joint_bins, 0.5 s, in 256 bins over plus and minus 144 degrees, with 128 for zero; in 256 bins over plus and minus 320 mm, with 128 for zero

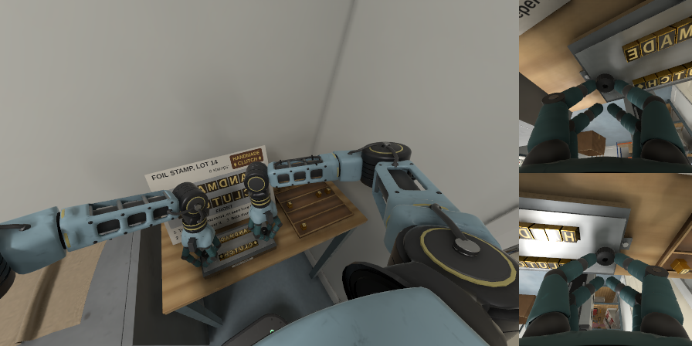R joints 72 53 -92 113 88 -87 151, 349 -189 906, -29 0 -96, 0 -100 0, 21, tips 19 -18 131, 19 19 131, -19 8 128, -19 -10 128. L joints 90 11 -112 90 -77 79 -44, 371 18 905, -26 14 -96, -50 -87 1, 21, tips 19 18 131, 19 -19 131, -19 -11 128, -19 10 128. Torso joints 755. Base. Head -28 45. Camera 127 -41 1458, 62 -34 -71, -48 -88 0

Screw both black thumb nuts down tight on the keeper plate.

128 128 128 128 128 128 129 15 128 127 128 128 130 129 128 129 129 128 126 129 128 128 128 128 128 128 127 15 128 129 128 128 127 128 128 127 128 128 129 128 128 128 128 128 128 128
